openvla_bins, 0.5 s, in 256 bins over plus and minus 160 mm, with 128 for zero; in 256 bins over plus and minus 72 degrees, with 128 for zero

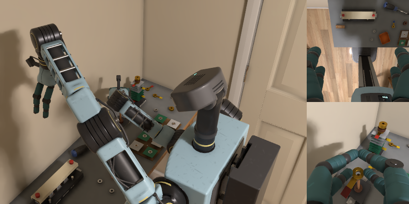R -152 -42 1782, -4 -17 98, 100 0 4, 0, tips 19 -6 130, 19 7 130, -19 17 131, -19 -17 131. L -301 -6 1222, -3 77 64, 51 -54 67, 112, tips 19 66 131, 19 -66 131, -19 -66 131, -19 66 131. Base. Camera 1302, 3 -77 -64

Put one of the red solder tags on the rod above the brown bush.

127 136 136 128 128 128 0 128 128 128 128 128 128 128 128 128 128 128 128 128 128 128 128 128 128 255 128 128 128 128 128 128 128 128 128 128 128 128 128 128 128
